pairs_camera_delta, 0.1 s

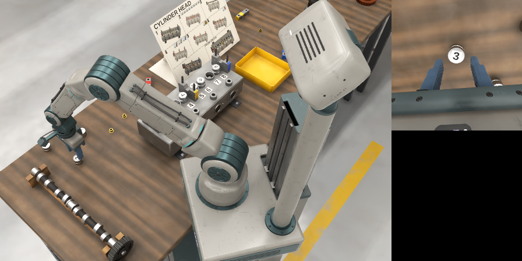R -438 78 1510, 1 61 79, -76 -51 41, 45. Base. Camera 1312, 0 -61 -80

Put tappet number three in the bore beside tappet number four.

position x=-1 y=+14 z=+16 | base forward=+0 left=+0 turn_left=+0.0
